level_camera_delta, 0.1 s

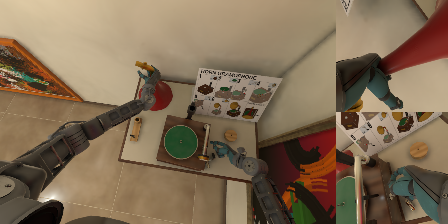R 218 827 105, -86 50 2, 40 66 64, 0, tips 33 78 95, 29 110 121, 6 40 64, -10 37 59. L -113 722 539, -52 11 85, -85 4 -53, 22, tips 14 2 124, 20 -35 72, 5 -35 68, -9 -33 62. Base. Head 24 69. Camera 939, 0 93 36, 100 0 0

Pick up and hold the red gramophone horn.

R500501499501500507500t500500499i500501500m500500500r500500500 L500500500500500501502t500500500i500498496m500497494r500497496 B500500500
